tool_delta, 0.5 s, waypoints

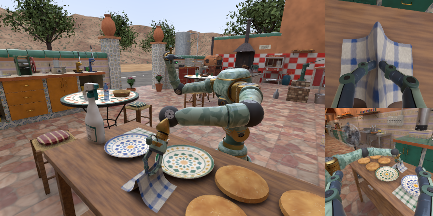R 64 -5 988, 16 7 -98, -99 -2 -16, 83, tips 0 -50 96, 0 49 97. L -38 310 410, -36 81 -47, -80 -1 60, 0, tips 0 5 97, 0 -6 97. Camera 1167, 0 28 96, 100 0 0

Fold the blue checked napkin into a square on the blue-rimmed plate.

R500500500 L512574424483498503499t500486492i500521488
